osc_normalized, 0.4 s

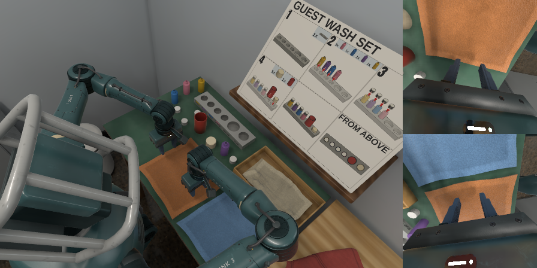R 374 14 61, 0 -1 -100, -100 0 0, 44. L 381 216 66, 1 0 -100, -100 2 -1, 44. Base. Camera 112 -287 939, 38 44 -81, 79 -61 4

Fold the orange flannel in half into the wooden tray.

[0.000, 0.006, -0.029, 0.000, 0.000, 0.000, 0.19, -0.003, 0.005, -0.026, 0.000, 0.000, 0.000, 0.20, 0.000, 0.000, 0.000]
